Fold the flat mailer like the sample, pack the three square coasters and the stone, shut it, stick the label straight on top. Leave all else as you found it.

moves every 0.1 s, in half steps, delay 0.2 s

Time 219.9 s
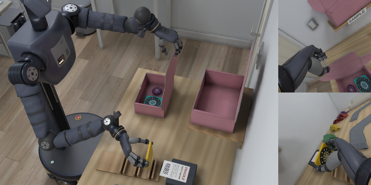C548 R490794433595525482482496402085t515500624i521599625m504600625r488596621l473591609e374809459 L520746533513599497405514528030t515476625i521431625m504431625r488431621l473429609e475755600

R489488568485478526500
R489490564485478526500
R489490566485478526500e506486481
R489488568483478526500e512484482
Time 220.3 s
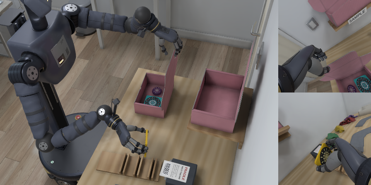C548 R487792447591541492499484401085t515500624i521599625m504600625r488595621l473591609e372807456 L520746533513599496405514529030t515476625i521431625m504431625r488431621l473429609e475755600

R489488568483480526500e518486487
R489488566485480526500
R491490566486478528500
R491490568486478528500
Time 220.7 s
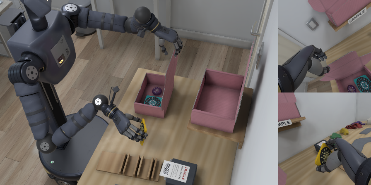C548 R484790462582558499518473405085t515500624i521599625m504600625r488595621l473591608e375804453 L520746533513599496405514529030t515476625i521431625m504431625r488431621l473429609e475755601

R491488570485478526500
R491488568485478526500t502525500i499483502m500491500r500498500e545486504
R493490568485478526500e551484507
R497494567485480526500e556484515
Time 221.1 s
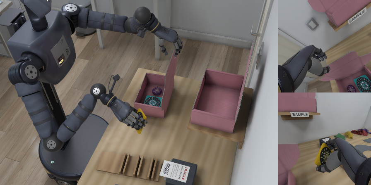C548 R482788477568573504538469413085t515500624i521599625m504600625r488595621l473591608e382802453 L520746533513599496405514529030t515476625i521431625m504431625r488431621l473429609e475755601

R503498564485480526500
R510502561485478526500m500492500r500498500
R518506560486478528500
R524510559484480528500
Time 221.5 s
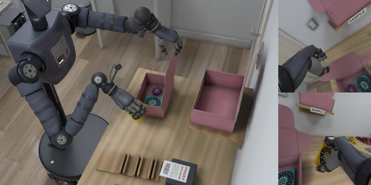C548 R481788491552585504557469424085t516499624i521599625m504599625r487594621l473592608e393799456 L520746533513599496405514529030t515476625i521431625m504431625r488431621l473429609e475755601

R528512559483480526500
R528514559485478526500e555474531
R528514559485478526500
R528514557485480526500
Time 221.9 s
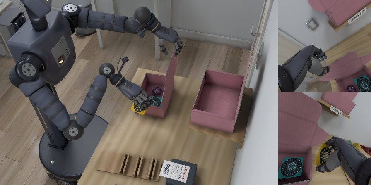C548 R485791503534594500574473438085t516499624i521599625m504599625r487593621l473592608e406795464 L520746533513599496405514529030t515476625i521431625m504431625r488431621l473429609e475755601

R528514559485480526500
R528514559485478526500 L500498500
R526514559485478526500t500525500i500484502r501498501
R526516559485480526500
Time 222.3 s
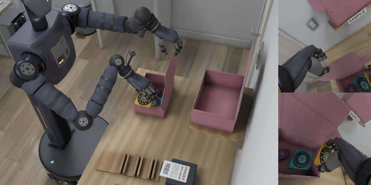C548 R491794515515599493586483453085t516499624i521599625m504599625r487593621l473592608e417789472 L520746533513599496405514529030t515476625i521431625m504431625r488431621l473429609e475755601

R528516559485480524500e543458549
R526514555487480522500r500499500e541448537
R517508534492488515500e527462521
Re511484507
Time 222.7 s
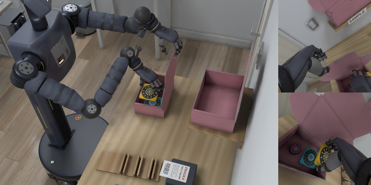C548 R496798528498598482595496468085t516499624i521599625m504599625r488593622l473592608e426782483 L520746533513599496405514529030t515476625i521431625m504431625r488431621l473429609e475755600

hold
R498498498
hold
hold
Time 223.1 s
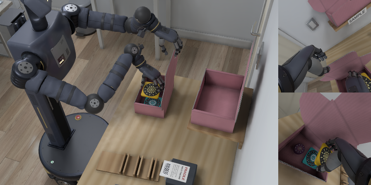C548 R497799530494598480596500471085t515499624i521599625m504599625r488593622l473592608e430777486 L520746533513599496405514529030t515476625i521431625m504431625r488431621l473429609e475755600

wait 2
L498500500
hold
L500500502
hold
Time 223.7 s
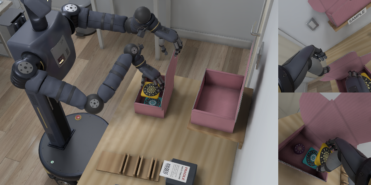C548 R497799530494598480596500471085t515499624i521599625m504599625r488593622l473592608e430777486 L520746533513599496405514529030t515476625i521431625m504431625r488431621l473429609e475755600

R502522500e497500492
R504560497e492508485
R503588495e484524488
R501594496e479534495
